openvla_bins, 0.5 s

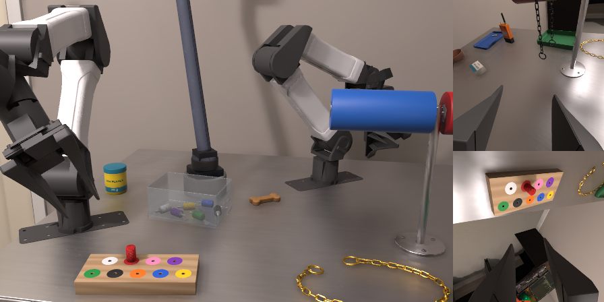R -212 73 632, 55 81 -19, 83 -52 19, 46. L 396 -34 947, 42 62 -67, -89 43 -15, 75. Camera 379, 0 -96 -28

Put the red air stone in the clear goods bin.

164 141 173 81 106 191 156 128 128 128 128 128 128 255
